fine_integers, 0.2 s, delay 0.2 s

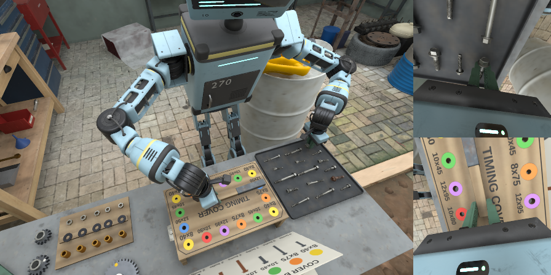R 526 -239 135, 0 39 -92, 100 0 1, 21. L 384 318 22, -1 12 -99, -100 3 1, 11. Base. Camera 806 -358 838, -61 20 -77, 34 94 -2
52593,-23883,13515,-20031,-20089,-4070,2090,38369,31779,2199,-21293,22023,1353,1065,0,0,0

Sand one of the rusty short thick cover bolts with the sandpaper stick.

52580,-23887,13501,-20037,-20086,-4076,40,38270,31789,1960,-21328,21958,1358,0,9,-1,-3
